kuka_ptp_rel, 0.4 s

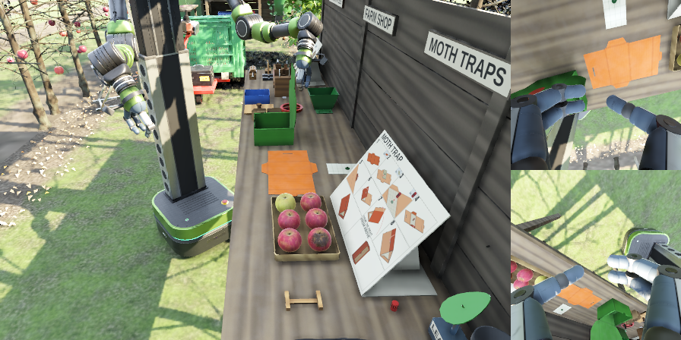R joints 24 34 70 26 -72 150, 679 -420 288, -2 12 -99, -99 -14 1, 30, tips 0 -24 129, 12 23 130, -12 23 130. L joints 5 36 67 37 -83 119, 716 212 298, 1 -3 -100, 54 -84 3, 27, tips 0 22 129, 12 -21 131, -12 -21 131. Torso joints 840. Base. Camera 1628 -697 732, -68 50 -53, 60 80 -3

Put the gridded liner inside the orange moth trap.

R: PTP_REL {A1 -0.08, A2 0.04, A3 -0.07, A4 -0.07, A5 0.05, A6 0.06}
R: GRIP(30.4)
L: PTP_REL {A1 0.06, A2 0.10, A3 -0.25, A4 0.05, A5 0.06, A6 -0.11}
L: GRIP(26.7)
SET_base({forward 52.6, left -80.1, turn_left 6.15})
